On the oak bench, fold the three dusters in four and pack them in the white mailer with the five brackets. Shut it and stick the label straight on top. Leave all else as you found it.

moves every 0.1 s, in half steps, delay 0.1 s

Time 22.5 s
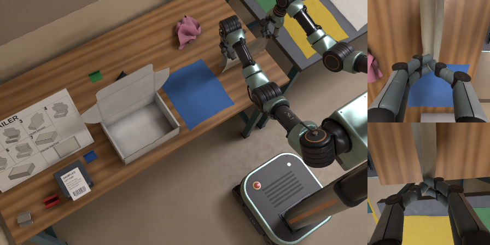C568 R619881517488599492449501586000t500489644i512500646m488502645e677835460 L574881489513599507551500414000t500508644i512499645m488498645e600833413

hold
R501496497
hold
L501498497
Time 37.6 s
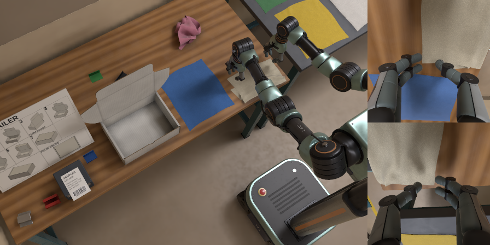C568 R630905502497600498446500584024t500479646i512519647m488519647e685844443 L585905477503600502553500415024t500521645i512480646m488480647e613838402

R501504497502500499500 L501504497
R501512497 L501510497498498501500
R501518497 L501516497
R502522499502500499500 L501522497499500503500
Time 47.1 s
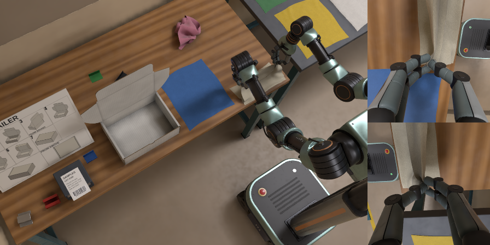C568 R633895492481597488446500584000t500489644i512499646m488499645e691852437 L590895463519597513554500416000t500507645i512495646m488497646e617854387

R497446509 L492444515
R499450509 L494450513
R501454508499500503500 L496456512499502498500
R502468506 L496468508
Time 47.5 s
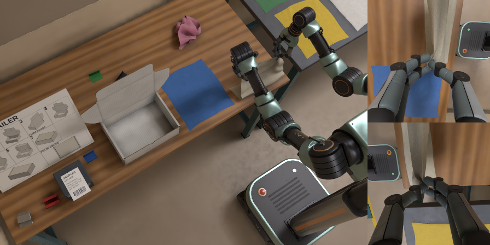C568 R632883495481597487446500584000t500489644i512499646m488499645e689848441 L588883467520597513554500416000t500507645i512495646m488497646e613848393

R501482502 L497480503
R500490500
L499496498
R501498497
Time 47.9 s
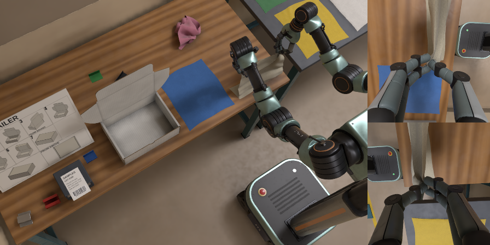C568 R632879496480597487446500584000t500489644i512499646m488499645e689847442 L588879468521597513554500416000t500507645i512495646m488497646e613847394

hold
hold
hold
L501496497
R501490497e499490503 L501490497e498492501
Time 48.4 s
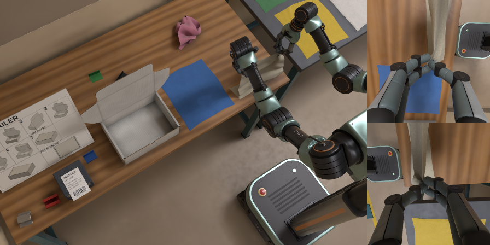C568 R632879496480597487446500584000t500489644i512499646m488499645e689847442 L588879468521597513554500416000t500507645i512495646m488497646e612847394

R501478497e499478503 L501478497e498480501
R502464499e499464503 L501464497e498464501
R502452499e499454504 L501452497e497456503
R504446499e497452505 L501448497e497454503
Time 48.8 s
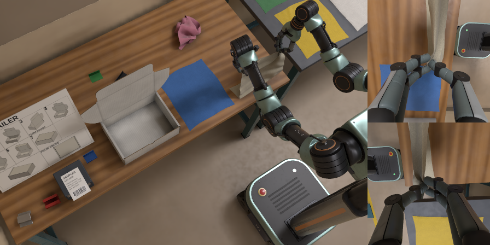C568 R632874496480597487446500584000t500489644i512499646m488499645e689841442 L588874468521597513554500416000t500507645i512495646m488497646e612841394

R501448497e497454505 L501448497e497454503
R501452497e497454503 L502452499e497454503
R501460497e499456503 L502460499e498456501
R502456499e499454503 L499456498e498454501
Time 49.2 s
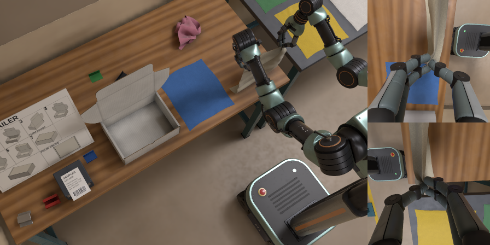C568 R632865496480597487446500584000t500489644i512499646m488499645e689834443 L588865468521597513554500416000t500507645i512495646m488497646e612834394

R502454499e499454504 L501454497e496454501
R501454497e499454504 L501454497e496456501
R503460497e499458503 L501460497e498458501
R501458497e499456503 L501458497e498456501
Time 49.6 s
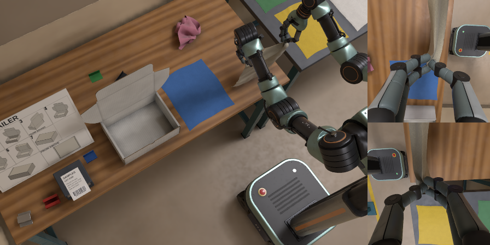C568 R632855496480597487446500584000t500489644i512499646m488499645e689823443 L588855468521597513554500416000t500507645i512495646m488497646e612823394

R502456499e499454504 L501456497e496456501
R502458499e499456504 L501458497e498456501
R503462497e501458502 L501462497e498458501
R501472497e502460499 L501472497e497462499
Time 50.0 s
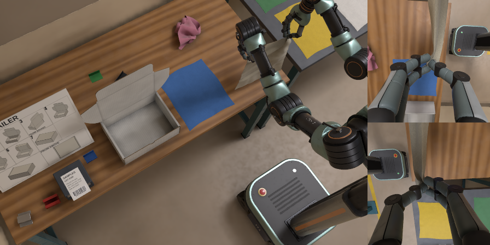C568 R632848496480597487446500584000t500489644i512499646m488499645e689817443 L588848468521597513554500416000t500507645i512495646m488497646e612817394

R501486497 L501486497
hold
hold
hold
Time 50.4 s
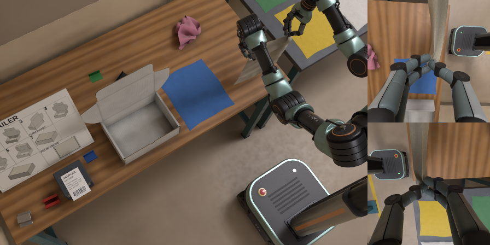C568 R632845496480597487446500584000t500489644i512499646m488499645e689812442 L588845468521597512554500416000t500507645i512495646m488497646e613812394

hold
hold
hold
hold
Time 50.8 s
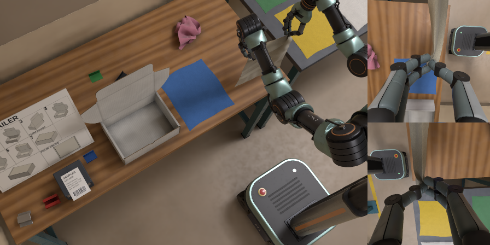C568 R632845496480597487446500584000t500489644i512499646m488499645e689812442 L588844468521597513554500416000t500507645i512495646m488497646e613812394

hold
hold
hold
hold
